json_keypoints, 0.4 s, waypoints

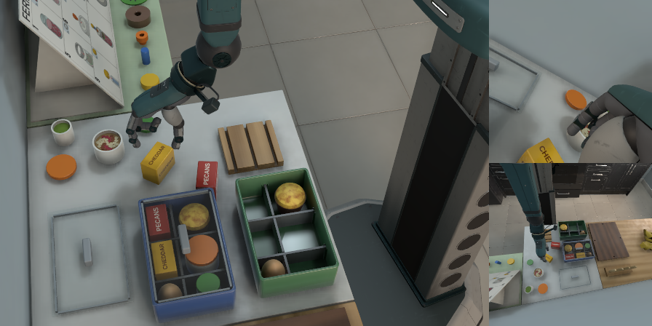R 562 -85 87, 9 13 -99, 92 -40 3, 37, tips 15 11 124, 15 82 126, 7 44 74. Camera 725 746 1076, -24 -57 -78, -93 38 0
{"arm": {"points": [551.1, -101.0, 205.9, 535.6, -74.2, 86.5, 588.0, -96.8, 88.3], "thumb": [14.9, 10.9, 124.2], "index": [15.0, 82.4, 125.5], "middle": [6.6, 43.9, 74.5]}}

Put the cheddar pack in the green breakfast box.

{"arm": {"points": [519.6, -124.4, 189.3, 540.1, -67.1, 82.0, 581.3, -107.2, 83.9], "index": [15.0, 82.9, 125.5], "middle": [6.6, 43.9, 74.2]}}
